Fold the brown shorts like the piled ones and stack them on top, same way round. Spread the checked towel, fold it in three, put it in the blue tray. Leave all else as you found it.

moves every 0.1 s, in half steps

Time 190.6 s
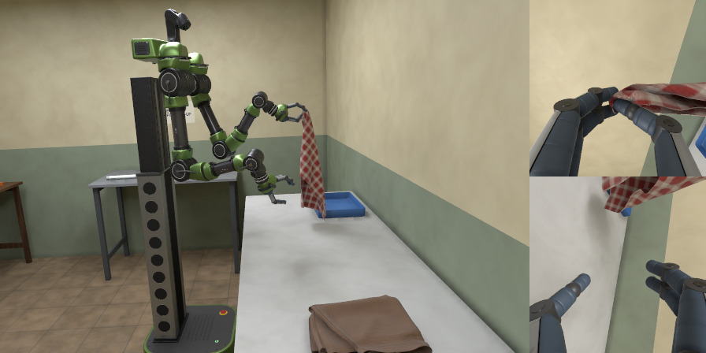C512 R524612666573547549540412526071t500456646i512544646m488544646e410582676 L554528745600500502500600500000t500503640i512493644m488495644e446574770

hold
hold
hold
hold
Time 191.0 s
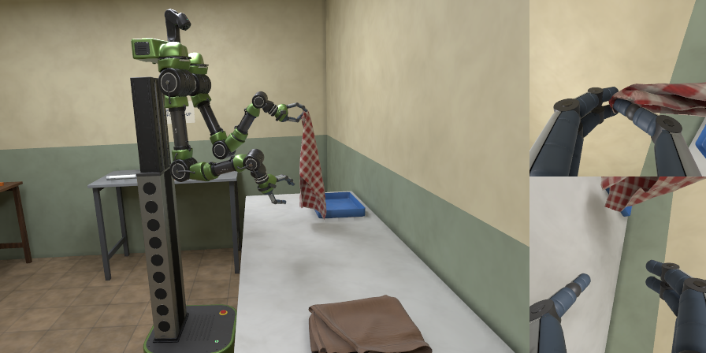C512 R524612666574547549540412526071t500456646i512544646m488544646e410582676 L554528745600500502500600500000t500503640i512493644m488495644e446574770

hold
hold
hold
hold
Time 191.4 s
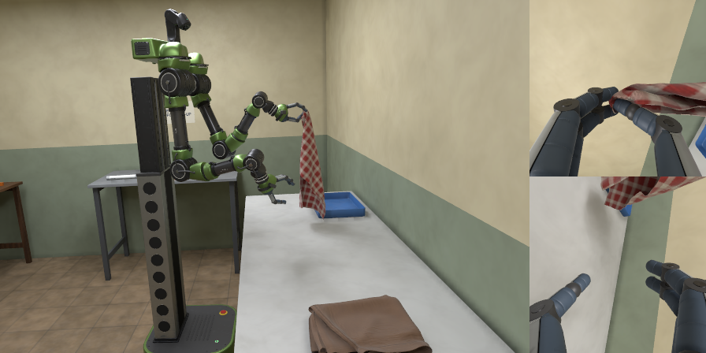C512 R524612666574547549540412526071t500456646i512544646m488544646e410582676 L554528745600500502500600500000t500503640i512493644m488495644e446574770

hold
hold
hold
hold
